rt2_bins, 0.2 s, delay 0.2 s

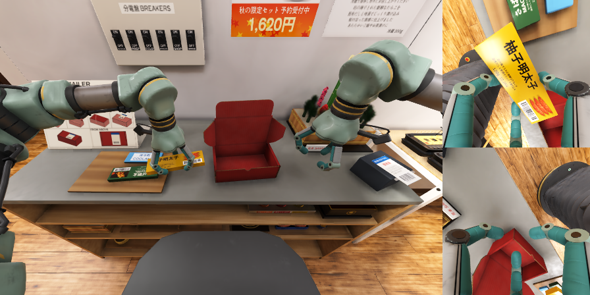R 423 -274 174, 4 0 -100, -44 90 -2, 46, tips 0 -31 133, 27 16 133, -27 16 133. L 440 144 126, 0 0 -100, 97 24 0, 66, tips 0 49 147, 32 -19 146, -31 -19 146. Base. Head 0 42. Camera 109 -1 497, 74 0 -67, 0 -100 0

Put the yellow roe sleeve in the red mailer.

0 128 128 128 128 128 128 171 128 128 128 128 128 128 128 128 128 133 90 128 127 129 120 164 128 128 128 128 128 128 128 128 128 128 128 128 128 128
